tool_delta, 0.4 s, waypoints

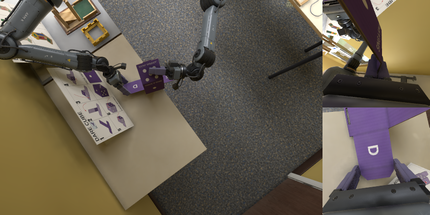R -192 1039 232, 50 78 -38, 26 -56 -79, 90. L -39 802 256, -97 -23 -4, 20 -77 -61, 6. Base. Camera 1824, 1 99 11, 100 -1 0

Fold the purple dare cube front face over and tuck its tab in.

R499496502507496511495 L495450501522491547494 B500500500
